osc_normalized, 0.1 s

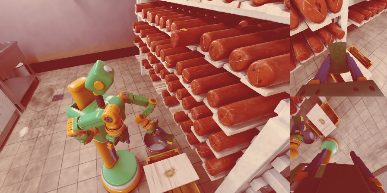R 337 -183 1038, 0 0 -100, 0 -100 0, 80. L 427 126 777, 75 15 -64, 19 -98 0, 47. Camera 626 -418 1617, -41 66 -63, 88 48 -7

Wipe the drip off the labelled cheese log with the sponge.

[0.000, 0.000, 0.000, 0.000, 0.000, 0.000, -1.00, 0.011, 0.055, 0.139, 0.000, 0.001, 0.049, -0.13]
